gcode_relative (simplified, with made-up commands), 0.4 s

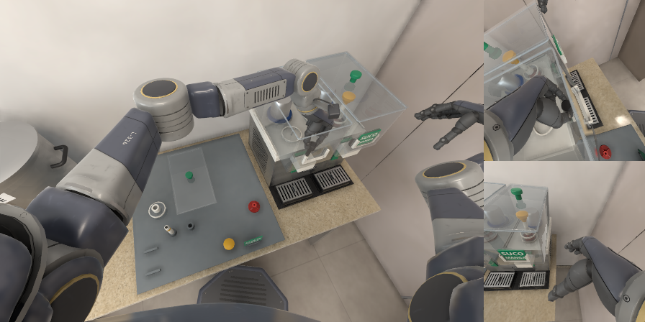R 561 -497 356, -4 50 -87, 100 8 0, 96, tips 15 -12 123, 21 106 124, 4 106 125, -13 107 122, -28 104 102. L 516 -173 304, -28 8 -96, -48 85 21, 12, tips 15 -28 124, 15 -64 126, 7 -46 62, -10 -43 55, -22 -42 51. Base. Head 6 57. Camera 105 4 819, 54 5 -84, 10 -100 0

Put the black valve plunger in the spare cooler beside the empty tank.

T2 G91 G1 X-6.3 Y1.2 Z-5.2 A-0.8 B-0.7 C0.0 S0.0
